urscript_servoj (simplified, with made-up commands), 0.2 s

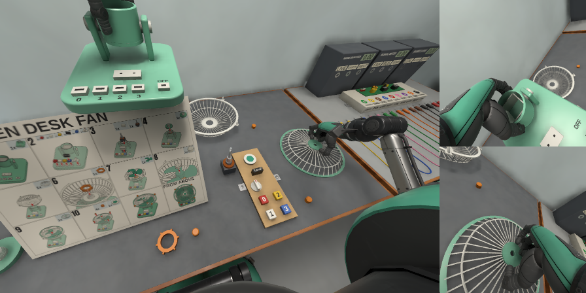R joints -11 36 39 113 49 -75 -6, 402 -507 31, 1 0 -100, 99 -14 0, 30, tips 16 16 107, 16 79 108, 6 44 74, -10 40 66, -21 39 60. L joints 105 25 -56 87 71 -97 33, 550 40 389, -1 0 -100, -92 40 1, 61, tips 14 -9 125, 22 -85 126, 6 -84 125, -10 -43 56, -22 -42 51. Torso joints 222. Base. Camera 145 -25 468, 61 -23 -76, -30 -95 5
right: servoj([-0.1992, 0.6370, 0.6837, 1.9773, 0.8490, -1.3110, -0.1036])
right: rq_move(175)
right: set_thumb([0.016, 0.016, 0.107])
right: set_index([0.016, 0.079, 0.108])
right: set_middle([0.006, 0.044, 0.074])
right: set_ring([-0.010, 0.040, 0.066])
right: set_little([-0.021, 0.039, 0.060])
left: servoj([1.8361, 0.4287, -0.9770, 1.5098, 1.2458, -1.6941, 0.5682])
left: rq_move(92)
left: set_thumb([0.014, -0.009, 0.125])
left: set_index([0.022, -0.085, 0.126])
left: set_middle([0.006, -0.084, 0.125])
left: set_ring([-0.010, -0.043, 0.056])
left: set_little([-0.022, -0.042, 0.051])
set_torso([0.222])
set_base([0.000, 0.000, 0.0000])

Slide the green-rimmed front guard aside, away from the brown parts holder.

right: servoj([-0.2024, 0.6327, 0.6809, 1.9732, 0.8489, -1.3082, -0.1073])
right: rq_move(221)
right: set_thumb([0.017, 0.028, 0.105])
right: set_index([0.018, 0.067, 0.105])
right: set_middle([0.006, 0.043, 0.074])
right: set_little([-0.021, 0.039, 0.059])
left: servoj([1.8477, 0.4193, -0.9745, 1.4934, 1.2539, -1.7068, 0.5652])
left: rq_move(132)
left: set_thumb([0.020, -0.069, 0.101])
left: set_index([0.020, -0.050, 0.118])
left: set_middle([0.005, -0.052, 0.115])
left: set_ring([-0.010, -0.042, 0.056])
set_base([0.000, 0.000, -0.0002])
